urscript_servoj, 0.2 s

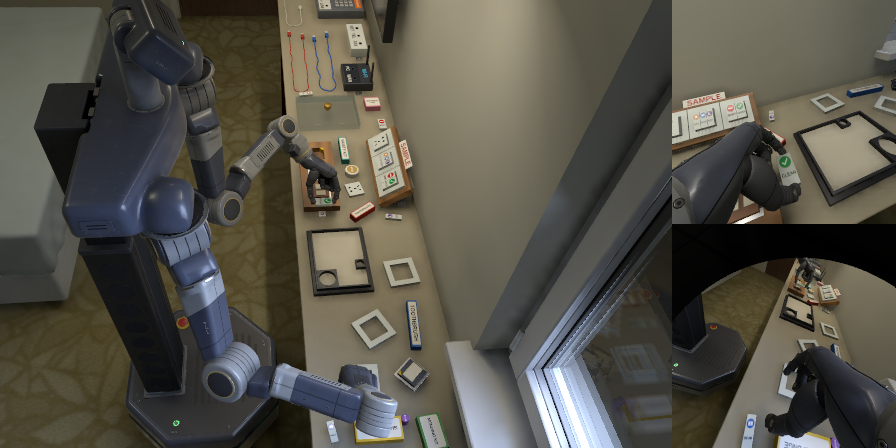R joints 61 42 -39 61 61 -115 -94, 392 -388 101, -21 4 -98, 16 99 1, 41, tips 15 8 124, 15 85 125, 6 43 74, -10 40 66, -22 39 60. L joints -60 24 110 104 24 -91 -41, 413 216 85, 0 -50 -87, -100 1 0, 29, tips 16 -16 124, 15 -76 125, 6 -45 63, -10 -43 56, -22 -42 51. Torso joints 626. Base. Camera 257 -897 1327, 11 63 -77, 99 -11 6
servoj([1.0637, 0.7383, -0.6886, 1.0628, 1.0624, -2.0021, -1.6383]) # right
rq_move(145) # right
set_thumb([0.015, 0.008, 0.124]) # right
set_index([0.015, 0.085, 0.125]) # right
set_middle([0.006, 0.043, 0.074]) # right
set_ring([-0.010, 0.040, 0.066]) # right
set_little([-0.022, 0.039, 0.060]) # right
servoj([-1.0523, 0.4124, 1.9212, 1.8072, 0.4214, -1.5918, -0.7191]) # left
rq_move(178) # left
set_thumb([0.016, -0.016, 0.124]) # left
set_index([0.015, -0.076, 0.125]) # left
set_middle([0.006, -0.045, 0.063]) # left
set_ring([-0.010, -0.043, 0.056]) # left
set_little([-0.022, -0.042, 0.051]) # left
set_torso([0.626])
set_base([0.000, 0.000, 0.0000])

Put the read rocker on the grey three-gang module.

servoj([1.1027, 0.8130, -0.8433, 0.9590, 1.1290, -1.9653, -1.8345]) # right
rq_move(146) # right
set_index([0.015, 0.086, 0.125]) # right
set_middle([0.006, 0.043, 0.075]) # right
servoj([-0.7755, 0.3028, 1.6843, 1.7196, 0.5095, -1.6198, -0.7084]) # left
rq_move(219) # left
set_thumb([0.017, -0.034, 0.121]) # left
set_index([0.017, -0.059, 0.122]) # left
set_ring([-0.011, -0.042, 0.056]) # left
set_little([-0.021, -0.042, 0.051]) # left
set_base([0.000, 0.000, -0.0001])
